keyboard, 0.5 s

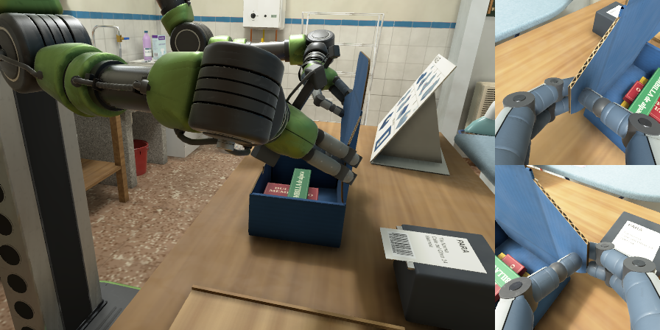R 133 178 462, 77 52 37, 44 -1 -90, 0, tips 0 -4 143, 12 8 147, -12 16 145. L 217 177 783, 39 53 -75, -89 0 -46, 0, tips 0 9 143, 12 -4 145, -12 -11 145. Base. Camera 1206, 1 37 93, 100 -3 0

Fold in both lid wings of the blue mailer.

R> a3 r1 w2 e4 L> a5 f1 s2 q5 thumb 0 -1 -1 index 0 2 -1 middle 0 2 -1
